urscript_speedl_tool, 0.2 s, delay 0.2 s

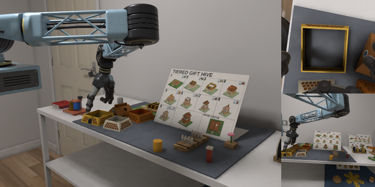R -218 344 1323, -20 96 17, 60 -2 80, 135, tips 0 -82 176, 30 87 178, 0 76 178, -30 -25 119. Camera 443, 0 22 98, 100 2 0

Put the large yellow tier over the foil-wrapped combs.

speedl(in_tool([0.000, -0.001, 0.006, 0.00, 0.00, 0.00]), a=5)
rq_move(28)
set_thumb([0.000, 0.000, 0.000])
set_index([0.000, 0.000, 0.000])
set_middle([0.000, 0.000, 0.000])
set_ring([0.000, 0.000, 0.000])
